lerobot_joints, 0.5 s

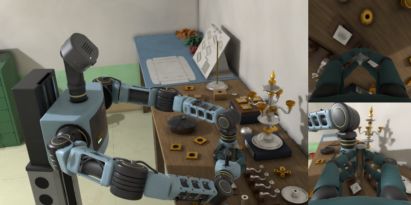R joints 97 35 -125 73 -140 -48 -37, 615 -42 185, 26 96 -4, 97 -26 3, 14, tips 19 -14 131, 19 17 130, -19 16 130, -19 -15 130. L joints 80 4 -74 45 72 -93 4, 599 61 56, 0 0 -100, -82 57 0, 2, tips 19 11 130, 19 -7 131, -19 -10 130, -19 13 131. Torso joints 587. Base. Camera 528 -1170 967, -15 88 -45, 99 13 -6
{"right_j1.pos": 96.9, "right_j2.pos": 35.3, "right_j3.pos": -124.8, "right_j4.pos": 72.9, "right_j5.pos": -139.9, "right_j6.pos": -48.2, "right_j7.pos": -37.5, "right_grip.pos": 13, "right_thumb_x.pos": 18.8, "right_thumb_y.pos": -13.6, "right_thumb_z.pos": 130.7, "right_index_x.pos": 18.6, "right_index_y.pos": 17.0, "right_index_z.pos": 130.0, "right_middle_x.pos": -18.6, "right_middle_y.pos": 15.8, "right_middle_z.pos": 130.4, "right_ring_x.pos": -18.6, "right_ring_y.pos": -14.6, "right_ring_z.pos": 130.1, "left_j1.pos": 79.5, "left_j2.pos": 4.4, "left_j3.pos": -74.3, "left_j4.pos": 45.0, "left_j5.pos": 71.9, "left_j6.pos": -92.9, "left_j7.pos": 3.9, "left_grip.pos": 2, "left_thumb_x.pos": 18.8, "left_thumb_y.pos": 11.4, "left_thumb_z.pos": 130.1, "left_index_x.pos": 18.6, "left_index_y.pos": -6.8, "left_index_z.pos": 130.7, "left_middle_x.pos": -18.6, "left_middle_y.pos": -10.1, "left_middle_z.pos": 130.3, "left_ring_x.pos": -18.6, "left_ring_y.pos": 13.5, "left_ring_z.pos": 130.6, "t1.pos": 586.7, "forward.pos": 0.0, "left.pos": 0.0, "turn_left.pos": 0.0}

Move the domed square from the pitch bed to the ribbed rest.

{"right_j1.pos": 97.0, "right_j2.pos": 35.4, "right_j3.pos": -124.8, "right_j4.pos": 73.1, "right_j5.pos": -139.9, "right_j6.pos": -48.2, "right_j7.pos": -37.5, "right_grip.pos": 0, "right_thumb_x.pos": 19.0, "right_thumb_y.pos": 15.2, "right_thumb_z.pos": 114.8, "right_index_x.pos": 19.6, "right_index_y.pos": -25.0, "right_index_z.pos": 100.0, "right_middle_x.pos": -17.6, "right_middle_y.pos": -27.2, "right_middle_z.pos": 97.4, "right_ring_x.pos": -17.6, "right_ring_y.pos": 27.4, "right_ring_z.pos": 96.2, "left_j1.pos": 77.4, "left_j2.pos": 3.2, "left_j3.pos": -74.8, "left_j4.pos": 42.4, "left_j5.pos": 70.6, "left_j6.pos": -90.2, "left_j7.pos": 3.1, "left_grip.pos": 0, "left_thumb_x.pos": 18.8, "left_thumb_y.pos": 9.4, "left_thumb_z.pos": 130.1, "left_index_x.pos": 18.6, "left_index_y.pos": -1.1, "left_index_z.pos": 128.2, "left_middle_x.pos": -18.6, "left_middle_y.pos": -6.3, "left_middle_z.pos": 128.5, "left_ring_x.pos": -18.6, "left_ring_y.pos": 8.5, "left_ring_z.pos": 129.6, "t1.pos": 586.8, "forward.pos": -0.1, "left.pos": 0.0, "turn_left.pos": 0.0}
